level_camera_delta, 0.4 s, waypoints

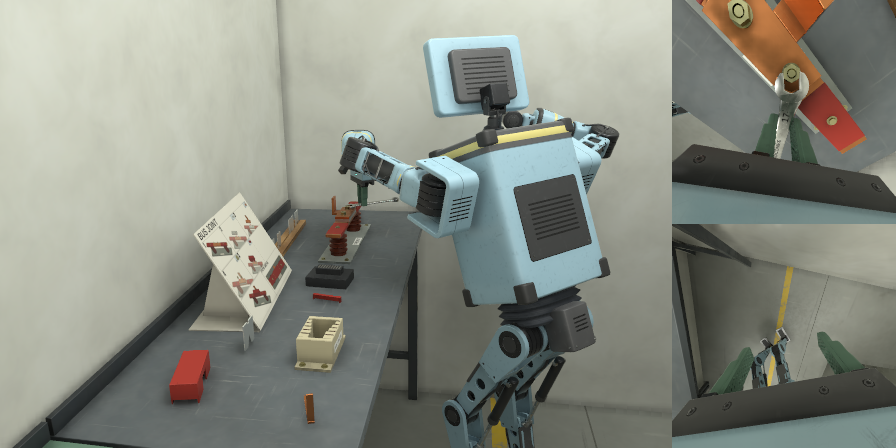R 611 519 2202, -1 100 0, 98 0 20, 89. L 76 589 2183, 0 100 1, -37 -1 93, 19. Base. Camera 724, -1 29 96, 100 4 0

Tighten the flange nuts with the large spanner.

R500500500 L494499493499503499481 B500500500
